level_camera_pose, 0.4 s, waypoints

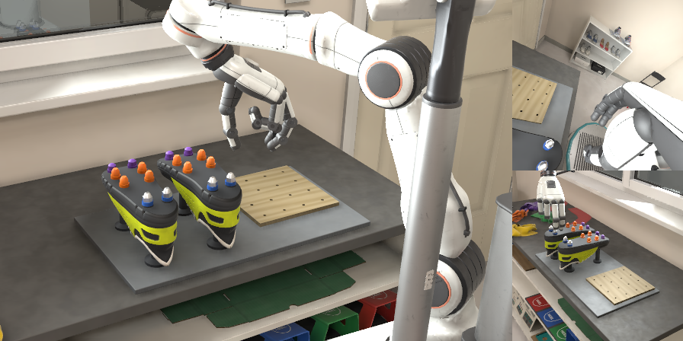R 21 694 1572, 0 100 0, 98 0 20, 51, tips 21 30 177, 34 102 178, 9 102 178, -14 57 94, -30 56 85. Base. Camera 981, 2 44 90, 100 -4 0
R505673643500600500598500520051t500500500i500500500m500500500r500500500l500500500 B500500500

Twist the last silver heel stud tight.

done
